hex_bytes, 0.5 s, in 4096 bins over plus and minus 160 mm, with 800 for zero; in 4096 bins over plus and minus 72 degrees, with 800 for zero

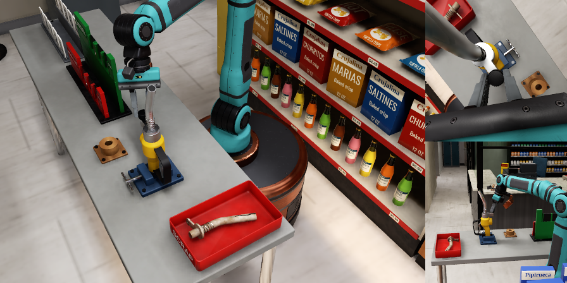R -200 754 941, 3 94 -34, -99 -1 -11, 26. Camera 1789, -1 68 74, 100 1 0

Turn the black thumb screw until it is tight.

80280080573E7FAA1DDA9
